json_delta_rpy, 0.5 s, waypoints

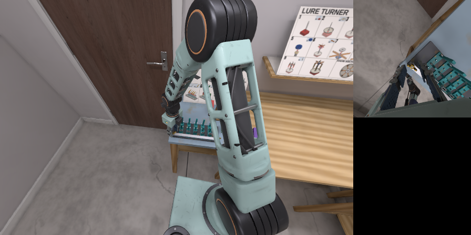R 377 243 53, 0 0 -100, 89 -45 0, 39. Base. Camera -8 149 741, 57 11 -81, 19 -98 0

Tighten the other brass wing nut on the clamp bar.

{"arm": {"position": {"x": -0.4, "y": 0.2, "z": -0.4}, "rotation": {"roll": 0.0, "pitch": 0.0, "yaw": 16.0}, "grip": 0.01}}
